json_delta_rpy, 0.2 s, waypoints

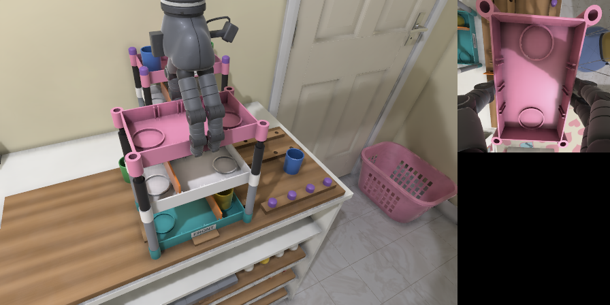R 696 -149 298, -1 -1 -100, -93 36 0, 120, tips 0 -72 177, 15 71 179, -15 71 179. Base. Camera 383 116 577, 48 -58 -66, -74 -67 6

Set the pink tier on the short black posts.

{"arm": {"position": {"x": 0.0, "y": 0.0, "z": -8.0}, "rotation": {"roll": 0.2, "pitch": -0.1, "yaw": -0.5}, "grip": 0.69, "thumb": {"thumb_x": 0.0, "thumb_y": 32.6, "thumb_z": 0.0}, "index": {"index_x": 0.0, "index_y": -26.4, "index_z": 1.0}, "middle": {"middle_x": 0.0, "middle_y": -24.4, "middle_z": 1.0}}, "base": {"forward": 0.1, "left": 0.1, "turn_left": 0.0}}
